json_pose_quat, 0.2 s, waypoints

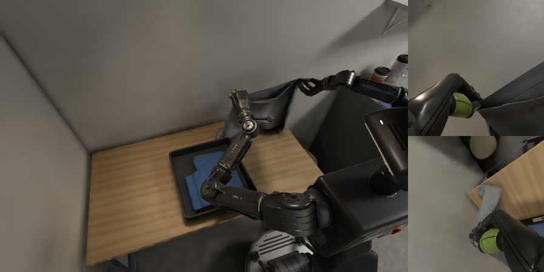R 643 -205 374, 97 24 -5, -5 -1 -100, 0, tips 14 45 123, 22 51 126, 4 51 126, -12 47 122, -27 48 109. L 640 149 371, 87 -9 -48, -47 4 -88, 0, tips 12 -43 123, 21 -48 125, 4 -51 127, -12 -47 122, -27 -49 109. Base. Camera -121 517 1029, 64 -16 -75, -28 -96 -4
{"right": {"position": [0.643, -0.205, 0.374], "rotation": [0.544, -0.571, 0.445, -0.425], "gripper": 0.000, "thumb": [0.014, 0.045, 0.123], "index": [0.022, 0.051, 0.126], "middle": [0.004, 0.051, 0.126], "ring": [-0.012, 0.047, 0.122], "little": [-0.027, 0.048, 0.109]}, "left": {"position": [0.640, 0.149, 0.371], "rotation": [0.339, -0.579, 0.635, -0.384], "gripper": 0.000, "thumb": [0.012, -0.043, 0.123], "index": [0.021, -0.048, 0.125], "middle": [0.004, -0.051, 0.127], "ring": [-0.012, -0.047, 0.122], "little": [-0.027, -0.049, 0.109]}, "base": [0.000, 0.000, 0.000]}

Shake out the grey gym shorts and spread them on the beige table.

{"right": {"position": [0.624, -0.205, 0.360], "rotation": [0.541, -0.574, 0.447, -0.423], "thumb": [0.022, 0.084, 0.098], "index": [0.018, 0.024, 0.111], "middle": [0.005, 0.036, 0.118]}, "left": {"position": [0.621, 0.150, 0.357], "rotation": [0.340, -0.579, 0.634, -0.383], "thumb": [0.022, -0.084, 0.096], "index": [0.018, -0.024, 0.110], "middle": [0.005, -0.034, 0.117], "ring": [-0.012, -0.048, 0.122]}}
